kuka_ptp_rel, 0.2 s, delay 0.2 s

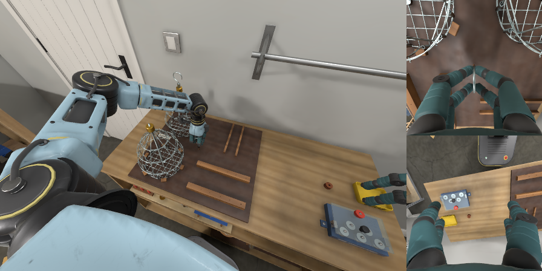R joints 110 71 -90 121 105 -103 -39, 387 -274 349, 0 0 -100, 0 100 0, 112, tips 19 -66 131, 19 66 131, -19 66 131, -19 -66 131. L joints 89 51 -114 90 -91 64 49, 497 282 87, 1 0 -100, 99 16 1, 0, tips 18 7 131, 19 -8 131, -19 -8 131, -19 8 131. Torso joints 768. Base. Head 30 50. Camera 121 38 663, 55 32 -77, 50 -87 0

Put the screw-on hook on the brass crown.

L: PTP_REL {A1 0.08, A2 0.12, A3 0.04, A4 0.08, A5 0.01, A6 0.10, A7 -0.05}
